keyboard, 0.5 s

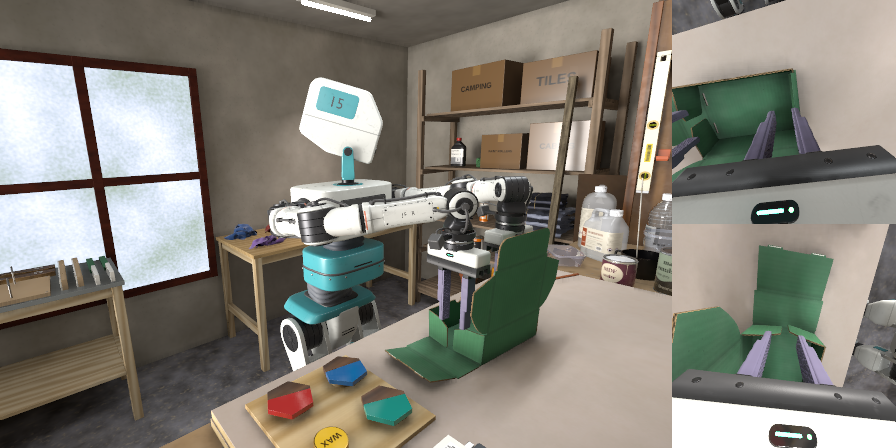R 253 385 730, 0 100 0, -55 0 83, 45. L 409 372 832, 0 100 1, 84 -1 54, 29. Base. Camera 502, -1 22 98, 100 3 0

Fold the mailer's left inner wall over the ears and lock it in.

R> a19 r27 s12 i2 e10 l1 x35 L> a20 f25 s12 k6 j9 x29
